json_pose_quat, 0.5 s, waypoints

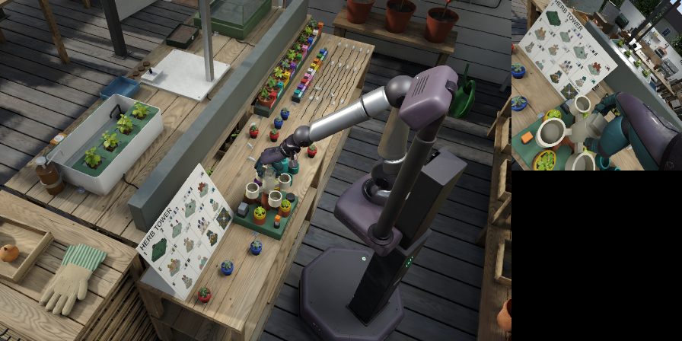R 382 284 254, 0 -1 -100, 74 67 -1, 40, tips 15 17 124, 24 72 125, 6 71 125, -10 43 56, -22 42 51. Base. Camera -344 1018 1461, 48 -44 -75, -65 -76 3
{"arm": {"position": [0.382, 0.284, 0.254], "rotation": [0.001, 0.407, 0.914, -0.003], "gripper": 0.040, "thumb": [0.015, 0.017, 0.124], "index": [0.024, 0.072, 0.125], "middle": [0.006, 0.071, 0.125], "ring": [-0.010, 0.043, 0.056], "little": [-0.022, 0.042, 0.051]}, "base": [0.000, 0.000, 0.000]}

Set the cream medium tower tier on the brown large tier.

{"arm": {"position": [0.382, 0.284, 0.233], "rotation": [0.001, 0.407, 0.913, -0.004], "gripper": 0.026, "thumb": [0.018, 0.046, 0.117], "index": [0.022, 0.057, 0.122], "middle": [0.005, 0.057, 0.121], "ring": [-0.010, 0.042, 0.056]}}
